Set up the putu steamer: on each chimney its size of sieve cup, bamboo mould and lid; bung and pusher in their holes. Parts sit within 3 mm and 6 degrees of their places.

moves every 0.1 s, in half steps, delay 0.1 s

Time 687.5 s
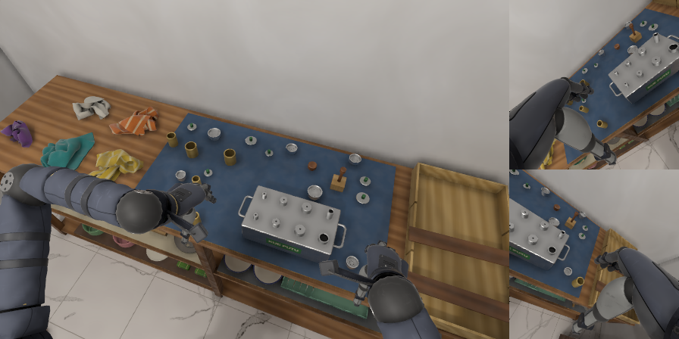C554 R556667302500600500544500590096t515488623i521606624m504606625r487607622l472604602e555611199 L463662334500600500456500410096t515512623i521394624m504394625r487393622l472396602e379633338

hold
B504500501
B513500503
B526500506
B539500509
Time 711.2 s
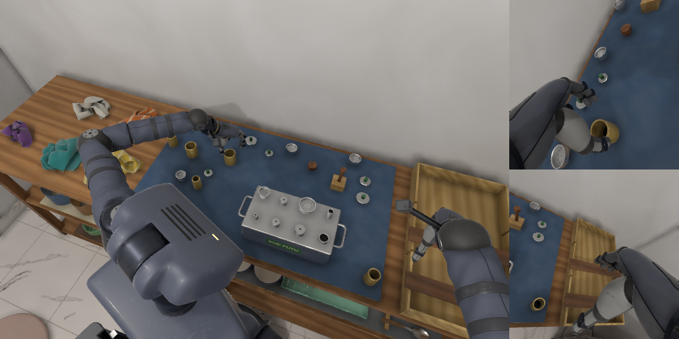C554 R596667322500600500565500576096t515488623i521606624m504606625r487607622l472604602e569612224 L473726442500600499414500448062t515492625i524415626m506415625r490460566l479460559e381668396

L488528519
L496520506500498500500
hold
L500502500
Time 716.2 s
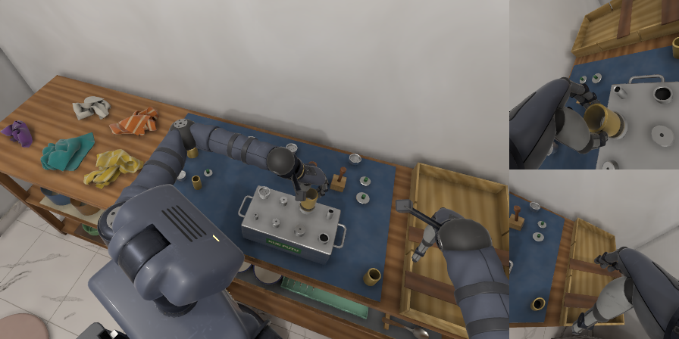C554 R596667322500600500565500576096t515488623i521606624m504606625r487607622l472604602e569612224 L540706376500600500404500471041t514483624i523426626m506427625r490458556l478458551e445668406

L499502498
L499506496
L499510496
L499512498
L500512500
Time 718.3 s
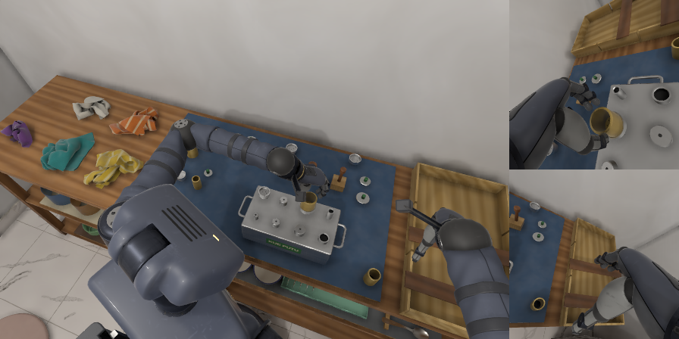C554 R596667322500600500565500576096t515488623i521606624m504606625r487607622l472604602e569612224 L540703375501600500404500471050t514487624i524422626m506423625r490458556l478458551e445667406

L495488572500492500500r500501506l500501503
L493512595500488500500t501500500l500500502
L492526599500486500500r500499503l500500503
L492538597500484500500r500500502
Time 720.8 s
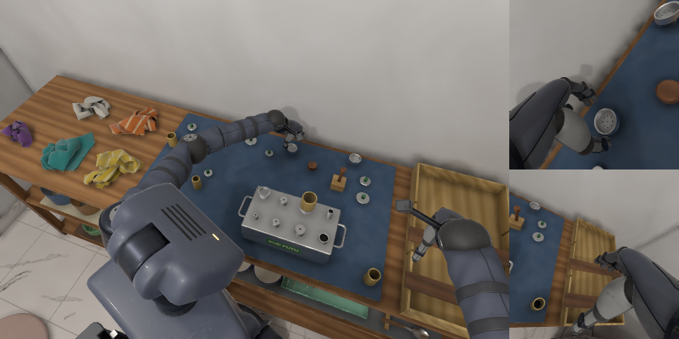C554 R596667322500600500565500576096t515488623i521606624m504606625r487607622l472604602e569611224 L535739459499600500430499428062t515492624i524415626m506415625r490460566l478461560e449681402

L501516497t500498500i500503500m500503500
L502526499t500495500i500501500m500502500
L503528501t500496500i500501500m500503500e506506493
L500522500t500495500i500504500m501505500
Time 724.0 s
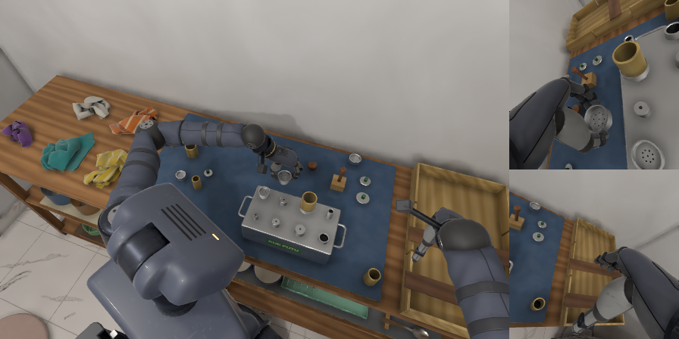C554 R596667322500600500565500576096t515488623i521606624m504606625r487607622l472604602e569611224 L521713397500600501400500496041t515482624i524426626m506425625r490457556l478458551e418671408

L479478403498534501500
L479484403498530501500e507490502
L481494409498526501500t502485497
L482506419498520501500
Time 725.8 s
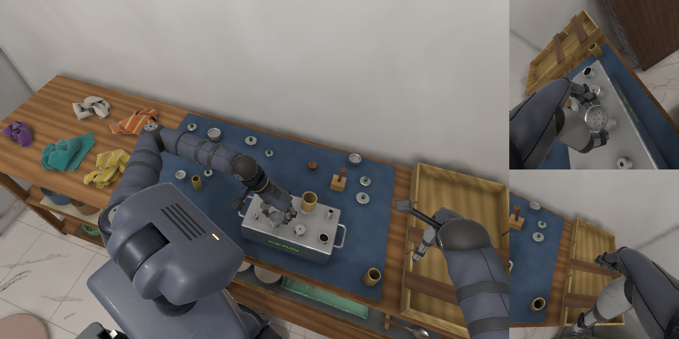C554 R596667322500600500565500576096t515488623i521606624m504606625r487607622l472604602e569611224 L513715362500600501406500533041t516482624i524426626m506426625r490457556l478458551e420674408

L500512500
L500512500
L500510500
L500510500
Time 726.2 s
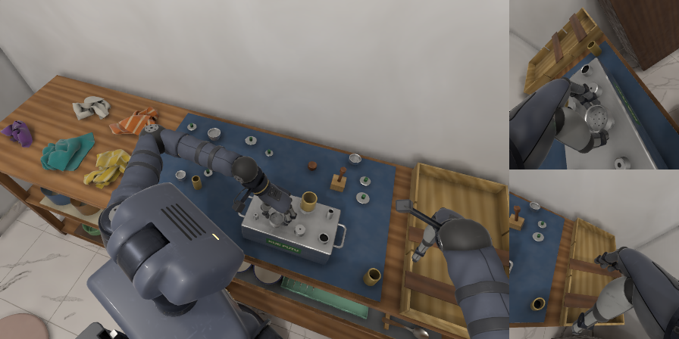C554 R596667322500600500565500576096t515488623i521606624m504606625r487607622l472604602e569611224 L513718362500600501406500533041t516482624i524426626m506426625r490457556l478458551e420675408

L500510500
L500508500
Lt500486498
hold
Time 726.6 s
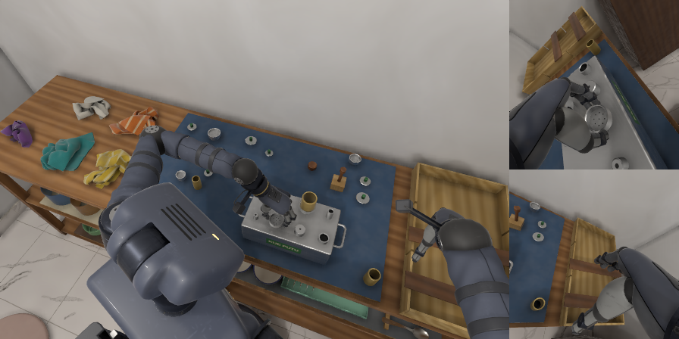C554 R596667322500600500565500576096t515488623i521606624m504606625r487607622l472604602e569611224 L513720362500600501406500533041t516482624i524426626m506426625r490457556l478458551e420676407

hold
L498498501t500492499i500504499m500504499
Lt500499500i500501500m500501500
L500498500t501501500i500498500m500498500
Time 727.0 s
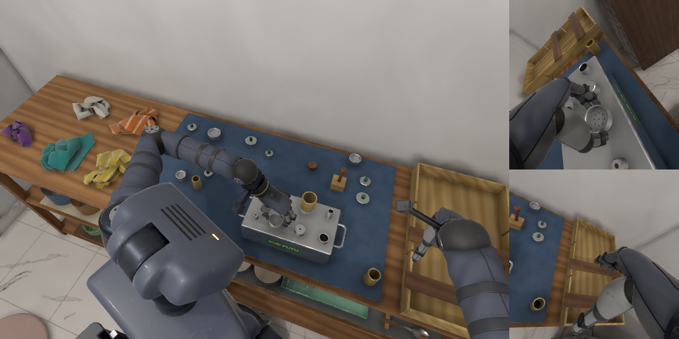C554 R596667322500600500565500576096t515488623i521606624m504606625r487607622l472604602e569611224 L513720362500600501406500533041t516482624i524426626m506426625r490457556l478458551e420676407

L500494500t501502500i500497500m500497500
L500482500t500503500i500496500m500496500
L497472503t500500499i499500500m500500499
L489466521500498500500t500507500i500492500m500493500r500502502l500501501
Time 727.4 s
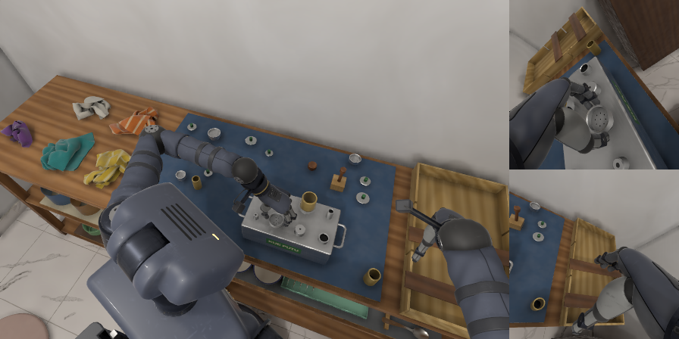C554 R596667322500600500565500576096t515488623i521606624m504606625r487607622l472604602e569611224 L513718362500600501406500533047t516484624i524423626m506422625r490457556l478458551e420675408

L478466543500492500500t499511500i500488500m500489500r500501504l501503503
L464478569498486501500r500503504l501502505
L454490588498484501500t499506500r500501506e424480490
L450500595500480500500r500501503l500500502e420480485
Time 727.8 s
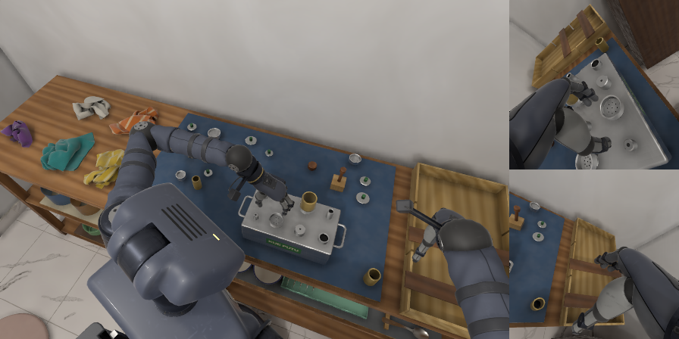C554 R596667322500600500565500576096t515488623i521606624m504606625r487607622l472604602e569611224 L509712371500600500404500528067t515494624i524412626m506413625r490459559l479461554e412671407

L450502595500478500500r500500502l500500502
L450504594500476500500r500500502
L450506594500474500500l500500502
L450508595500472500500r500500502l500500502
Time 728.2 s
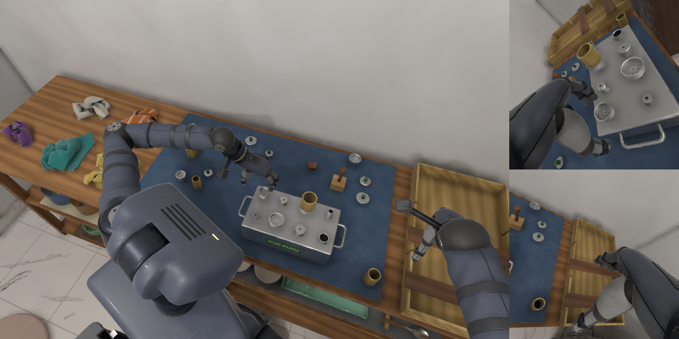C554 R596667322500600500565500576096t515488623i521606624m504606625r487607622l472604602e569611224 L498712392500600500401500512070t515496624i524411626m506411625r490460563l479461557e395668403

L452510595501472502500r500500502
L452510595501470502500
L452512595500470500500
L450514595500470500500
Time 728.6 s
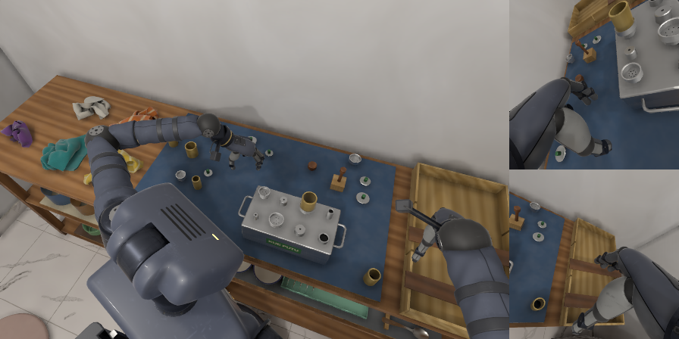C554 R596667322500600500565500576096t515488623i521606624m504606625r487607622l472604602e569611224 L487714413500600500400500490070t515496624i524411626m506411625r490460566l478461559e385667399

L450514595502468499500
L451514593503468501500
L451516593501470502500
L453518592500470500500e497496499
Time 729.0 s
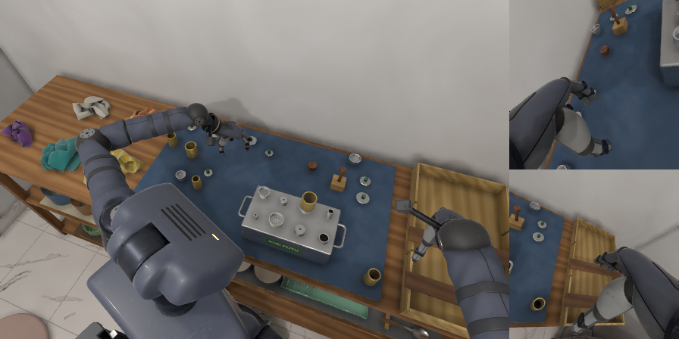C554 R596667322500600500565500576096t515488623i521606624m504606625r487607622l472604602e569611224 L476717434500600500406500467070t515496624i524411626m506411625r490460566l478461559e380667396

L451522593502470499500e500498500
L451524593502472499500e506500504
L453528590501474502500e514506508
L455530591501476502500
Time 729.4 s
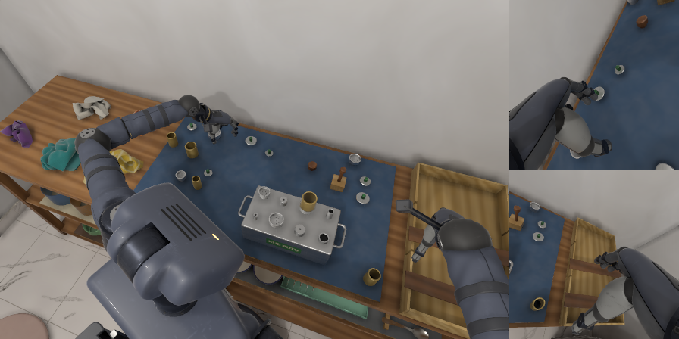C554 R596667322500600500565500576096t515488623i521606624m504606625r487607622l472604602e569612224 L465722454500600499415500447070t515496624i524411626m506411625r490460566l478461559e380667396

L454534588500478500500
L459540579502480499500
L464544569502484499500
L474546550503488501500
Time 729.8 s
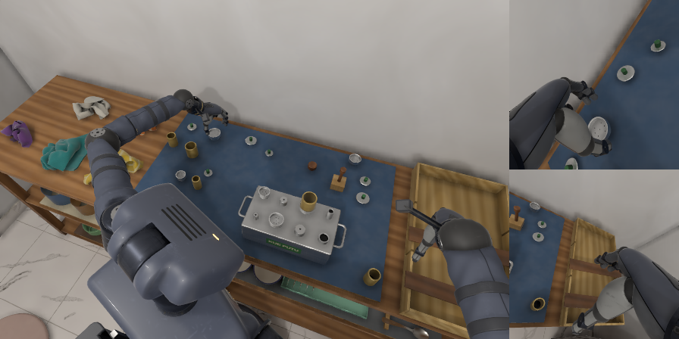C554 R596667322500600500565500576096t515488623i521606624m504606625r487607622l472604602e569612224 L456729474500600499426500433070t515496624i524411626m506411625r490460566l478461559e386670399

L484542532503492501500
L494532513
L500520504500498500500
L500510500500498500500
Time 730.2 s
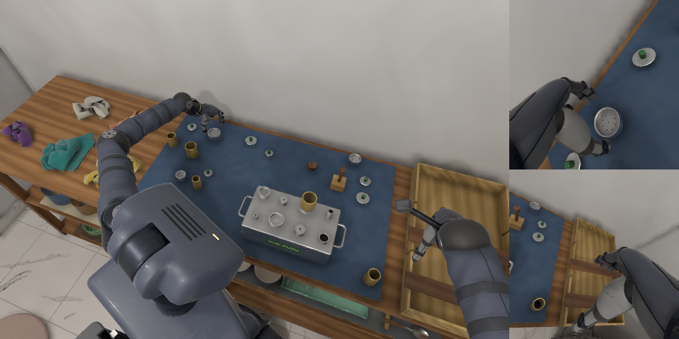C554 R596667322500600500565500576096t515488623i521606624m504606625r487607622l472604602e569612224 L451738482500600500430500429070t515496624i524411626m506411625r490460566l478461559e390674401

hold
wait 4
L502498499
hold
hold
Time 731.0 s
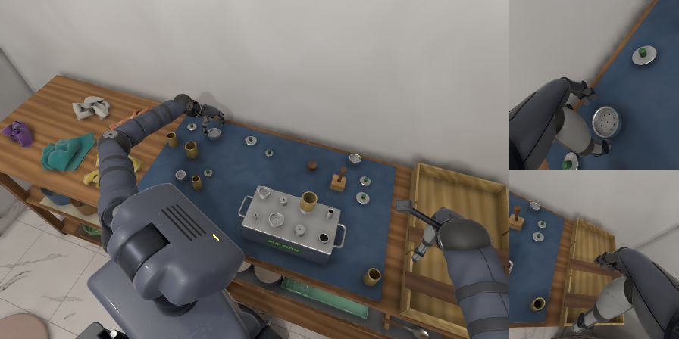C554 R596667322500600500565500576096t515488623i521606624m504606625r487607622l472604602e569612224 L451739482500600500431500428070t515496624i524411626m506411625r490460566l478461559e391674401

hold
L502508499
L501516497t500497500i500503500m500502500
L499524498t500495500i500501500
L500528500t500496500i500502500m500503500
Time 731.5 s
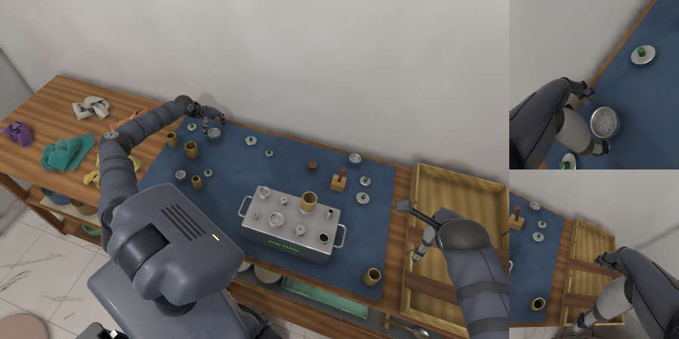C554 R596667322500600500565500576096t515488623i521606624m504606625r487607622l472604602e569612224 L452741481500600500430500428070t515496624i524411626m506411625r490460566l478461559e391675401

L500524500t500495500i500504500m500505500
L500514500t500495500m500505500
L500506500t500495500i500504500m500505500
L499504498t500496500i500504500m500505500
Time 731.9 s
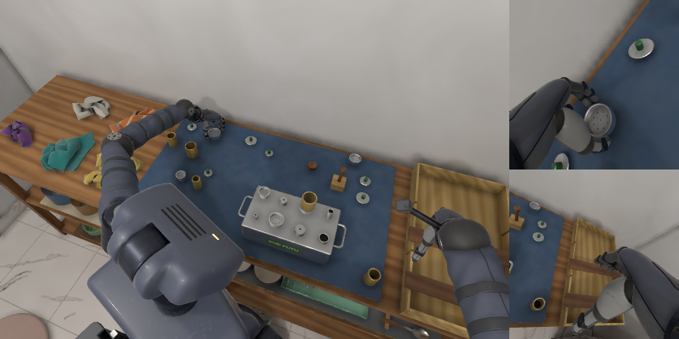C554 R596667322500600500565500576096t515488623i521606624m504606625r487607622l472604602e569612224 L452746481500600500431500428059t515490624i524415626m506416625r490460566l478461559e392677401

Lt500496500i500504500m500505500
L500502500t500496500i500505500m500505500
L500502500t500501500i500505500m500499500
Li500505500m500499500
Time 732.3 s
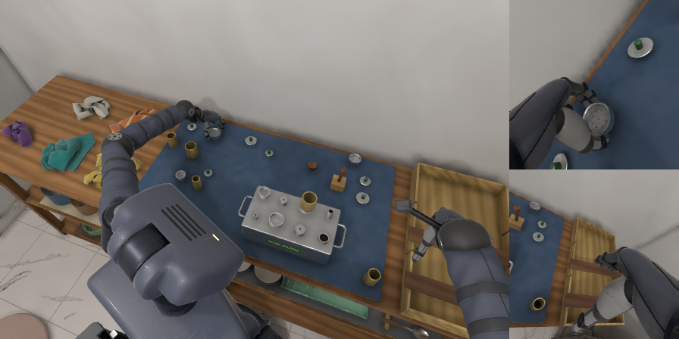C554 R596667322500600500565500576096t515488623i521606624m504606625r487607622l472604602e569612224 L452746481500600500431500428052t515488624i524421626m506420625r490460566l478461559e392677401

Lt500496500i500501500m500502500
Lt501489499i499503499m500506499r500500498l501500499
Lt501483498i499505499m500508498r500500497l501500497
Li499506499
L500492500t501484498i499508499m500508498r500500497
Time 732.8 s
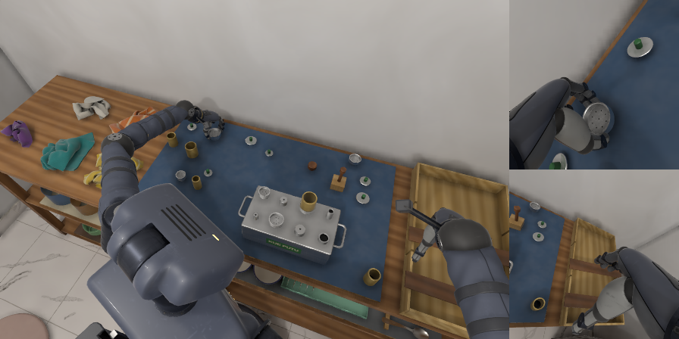C554 R596667322500600500565500576096t515488623i521606624m504606625r487607622l472604602e569612224 L452747481500600500431500428049t515486624i524421625m506422625r490460564l479461557e392677401

L500478500r500500497l501499498
L507462491l501499498
L516448475500502500500r500500497l500500498
L526438456500506500500l500500498
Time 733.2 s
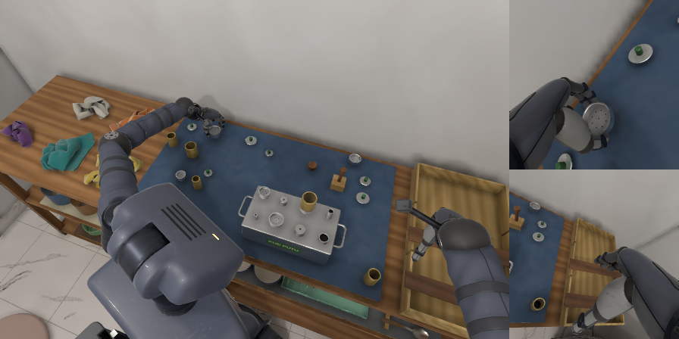C554 R596667322500600500565500576096t515488623i521606624m504606625r487607622l472604602e569612224 L453741480500600500430500428049t515486624i524421625m506422625r491460561l480460555e391676401

L539438438500508500500r500499497l500500498e468464489
L547442427500508500500e472472489
L552448421500508500500e477480489
L551454419498508501500r499499499l500499499
